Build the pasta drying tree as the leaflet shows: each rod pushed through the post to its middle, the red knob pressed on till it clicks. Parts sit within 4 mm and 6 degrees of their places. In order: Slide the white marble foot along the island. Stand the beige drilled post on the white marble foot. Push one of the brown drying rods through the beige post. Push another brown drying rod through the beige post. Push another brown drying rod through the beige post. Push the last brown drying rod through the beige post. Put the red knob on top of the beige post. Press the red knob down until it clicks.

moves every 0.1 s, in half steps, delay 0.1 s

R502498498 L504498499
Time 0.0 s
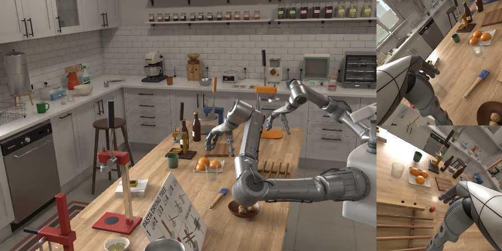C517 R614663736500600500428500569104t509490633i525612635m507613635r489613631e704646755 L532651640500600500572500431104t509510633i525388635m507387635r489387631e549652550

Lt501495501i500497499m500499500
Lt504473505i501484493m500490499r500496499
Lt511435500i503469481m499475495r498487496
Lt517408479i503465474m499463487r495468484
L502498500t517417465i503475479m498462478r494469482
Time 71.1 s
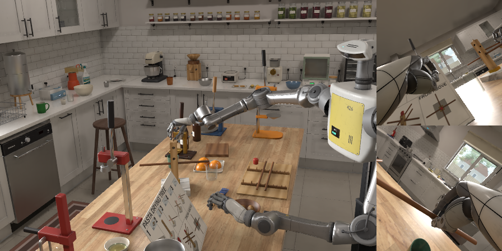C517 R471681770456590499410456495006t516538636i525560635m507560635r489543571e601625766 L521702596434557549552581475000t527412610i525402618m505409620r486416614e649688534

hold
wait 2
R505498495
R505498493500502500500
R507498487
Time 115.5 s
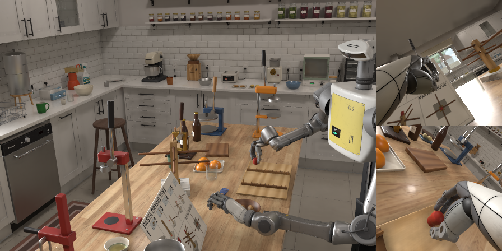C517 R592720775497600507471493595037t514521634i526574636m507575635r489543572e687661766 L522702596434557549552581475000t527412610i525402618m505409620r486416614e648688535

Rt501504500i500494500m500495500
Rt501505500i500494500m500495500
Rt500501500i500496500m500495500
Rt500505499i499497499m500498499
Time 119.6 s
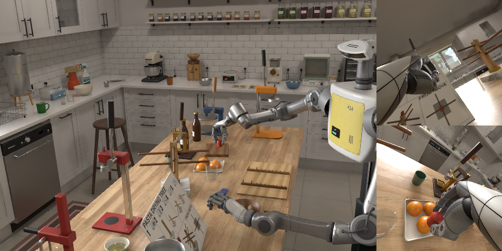C517 R534681753495600507426492567026t515526634i527567636m507569635r489546560e636648775 L522702596434558549552581475000t527412610i525402618m505409620r486416614e649688535

R418434421498458502500t500522494e418474480
R418432419498458502500t501522494
R421432417497458504500t501522494
R421434417497458504500t501522494
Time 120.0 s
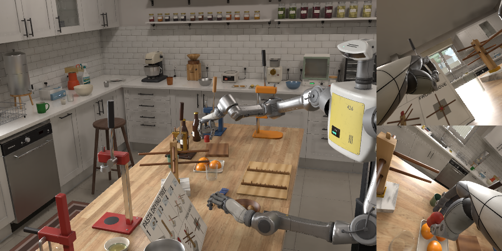C517 R514667735494600504408492539026t515526634i527567636m507569635r489546560e614640769 L522702596434558549552581475000t527412610i525402618m505409620r486416614e649688535

R419436415499460504500t501522494m499490497
R419440415499462504500t501522494
R417442414497464504500t501522494
R413448416497466504500t501522494m499490496
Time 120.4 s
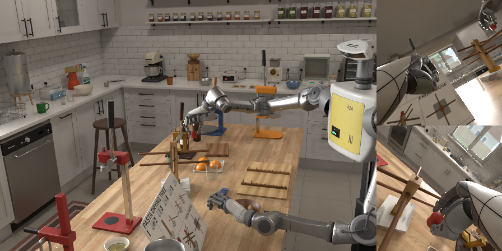C517 R496654719492600502401492514026t515526634i527568636m507569636r489546560e597636759 L521702596434558549552581475000t527412610i525402618m505409620r486416614e649688535

R412456419497472504500t501522494
R417466426498478502500t501522494
R430476441500486502500t501522494
R453484460499492504500t501521494
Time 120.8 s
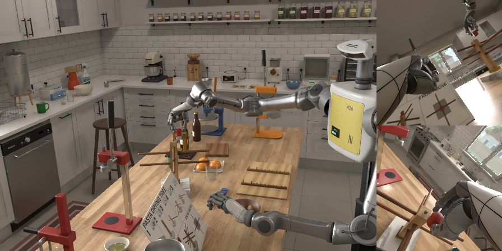C517 R478647705492600500400492498026t515526634i527568636m506569635r489546560e581631745 L521702596434558549553581475000t527412610i525402618m505409620r486416614e649688535

R476492477499496504500t501521494i497488496 L504496501500500502500
Rt500521494 L504496501
R503498496t500521494
R502498498t500521494i498488496
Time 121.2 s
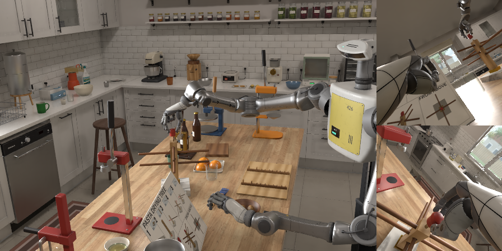C517 R474646702491600500401491496026t515526634i526568636m506569635r489546560e578631741 L522702596434557549552582475000t527412610i525402618m505409620r486416614e649688535

Rt500521494
Rt500521494
Rt500521494
Rt500521494 L504498499
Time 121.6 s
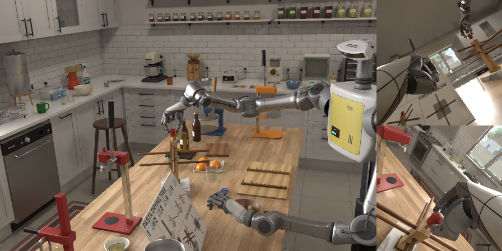C517 R474647702491600500401491496026t515526634i526568636m506569635r489546560e578631741 L521702596434557549552582475000t527412610i525402618m505409620r486416614e649688535

R506496499t500521494
Rt500521494
Rt500521494
Rt500521494
R503498496t500521494
Rt500521494
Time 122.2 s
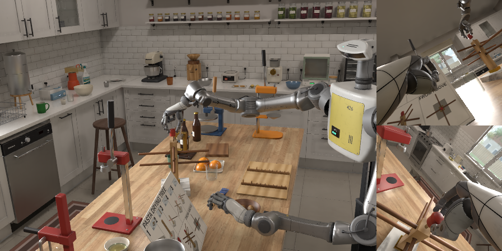C517 R474647702491600500401491496026t515526634i526568636m506569635r489546560e578631741 L522702596434557549552582475000t527412610i525402618m505409620r486416614e649688535

R505498497t500521494
R506500499502498502500t499521494
R506504499502496502500t499521494
R504508499502496502500t499521494
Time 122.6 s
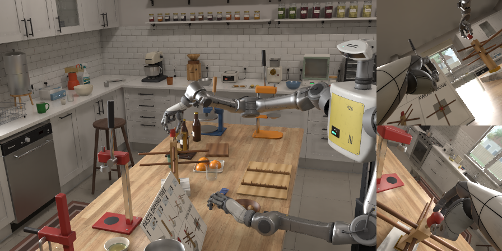C517 R474647702490599500401490495026t515526634i526568636m506569635r489546560e579632742 L522702596434557549552582475000t527412610i525402618m505409620r486416614e649688535

R505512497t499521494
R505514497502498502500t499521494
R505514497t499521494
R504514499500500502500t499521494
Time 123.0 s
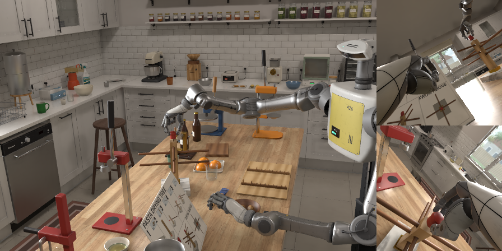C517 R475650702489599501401489493026t515526634i526568636m506569635r489546560e580633742 L522702596434557549552582475000t527412610i525402618m505409620r486416614e649688535

R504514499t499521494
R502512498t499521494
R502508498t499521494
Rt499521494
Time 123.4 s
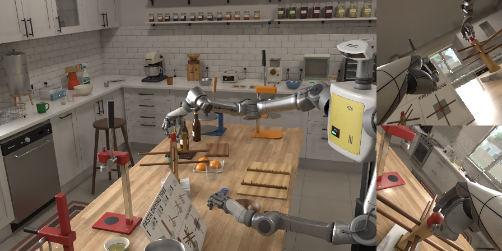C517 R474654702488599500401488493026t515526634i526568636m506569635r489546560e581635742 L522702596434557549552582475000t527412610i525402618m505409620r486416614e649688535

R504500499t499521494
Rt499521494
Rt498521494
Rt498521494m500490496
Rt499516496i499491497m500493497
R502498498t499505499i500497499m500497499
R502496498t500499500i500501500m500501500
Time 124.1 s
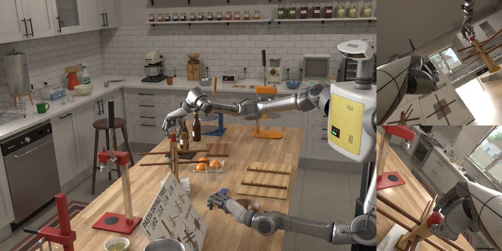C517 R475654702488599500401488493026t515526634i526568636m506569635r489546560e581635742 L522702596434557549552582475000t527412610i525402618m505409620r486416614e649688535

R502494498
Ri499501500m500501500
R504490499t500499500m500501500
R505486497t500498500i500503500m500503500
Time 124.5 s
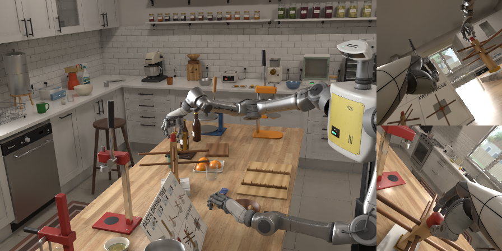C517 R474653702488599500401488493030t514524634i526570636m506571636r489546560e581635742 L521702596434557549552582475000t527412610i525402618m505409620r486416614e649688535

R505478497t499494500i500508500m500508500r500499503
R506472499t499496500i500509500r500499506
R512470500t500499500i500506500r500499507
R520474500t500502500r500499506
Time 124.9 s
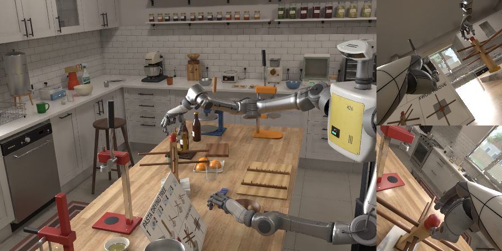C517 R475649702488599500401488493042t514520634i526578636m506578636r489545564e580634743 L522702596434557549552582475000t527412610i525402618m505409620r486416614e649688535

R530482502t500503500r500499505
R534492503r500499504
R530500502e511498516
R520506500
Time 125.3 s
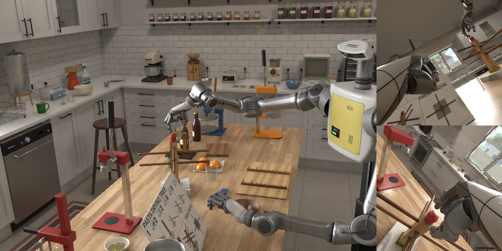C517 R481647703488599500401488493040t514523634i526579636m506579636r489544571e583633747 L522702596434557549552582475000t527412610i525402618m505409620r486416614e649688535

R513510498
R506514499
R502514498
R500512498
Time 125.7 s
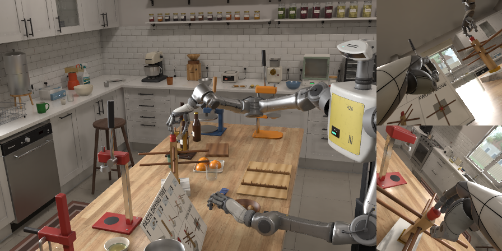C517 R482649703488599500401488493040t514523634i526579636m506579635r489544571e585634748 L522702596434557549552582475000t527412610i525402618m505409620r486416614e649688535

R500516498
R500518498m501500500
R500520498
R500520500i499500500
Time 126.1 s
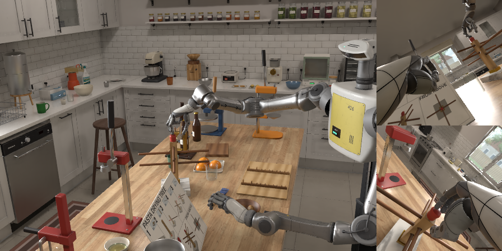C517 R482649703486599500401486493040t514523634i526579635m507578635r489544571e585635748 L522702596434557549552582475000t527412610i525402618m505409620r486416614e649688535

R500520500
Rm500501501
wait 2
R502512500t499496500i500504500m500506501
R502504498t499493500i500509500m500511501
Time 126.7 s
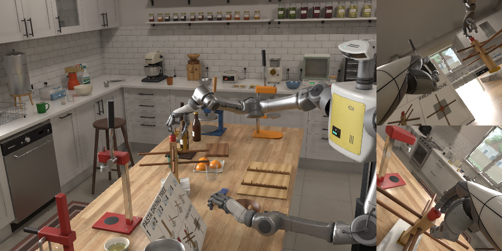C517 R482650703486599500401486493039t514523634i525579635m507578635r489544571e585635748 L522702596434557549552582475000t527412610i525402618m505409620r486416614e649688535

R503488496t498490500i500513500m500515501
R508470491t498489500i500515500m500518501
R520454480i500508500m500511500
R533452466i500501500m500501500
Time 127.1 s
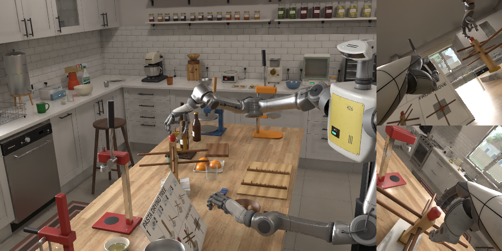C517 R482647702488599500401488493069t512511634i525595635m507597636r489544571e584632748 L521702596434557549552582475000t527412610i525402618m505409620r486416614e649688535

R547458450m500496500
R553466439m500496500
R553472437
R548478442
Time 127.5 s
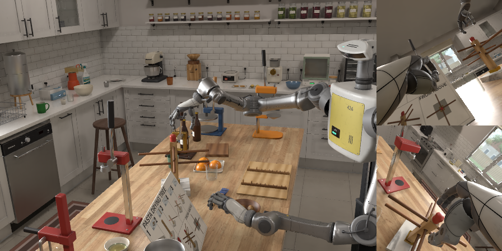C517 R491639692487599501401487493070t512508634i525594635m507594636r489544571e582631746 L522702596434557549552582475000t527412610i525402618m505409620r486416614e649688535

R537484456
R526488471
hold
R507496495
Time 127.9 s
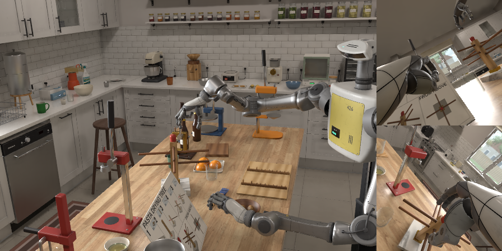C517 R497636684488599501401488493070t512508634i525594635m507594636r489544571e581632744 L522702596434557549552582475000t527412610i525402618m505409620r486416614e649688535

hold
hold
hold
hold
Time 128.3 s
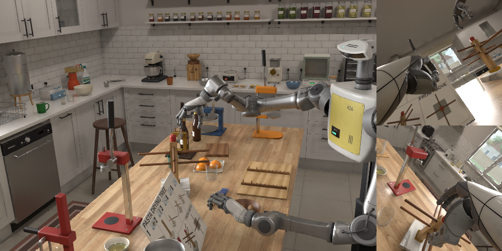C517 R497636684488599500401488493070t512508634i525594635m507594636r489544571e580631744 L522702596434557549552582475000t527412610i525402618m505409620r486416614e649688535

hold
hold
hold
hold
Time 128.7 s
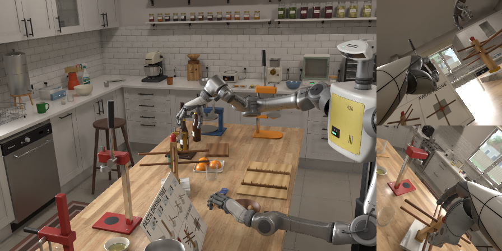C517 R497636684488599500401488493070t512508634i525594635m507594636r489544571e580631744 L522702596434557549552582475000t527412610i525402618m505409620r486416614e649688535

done
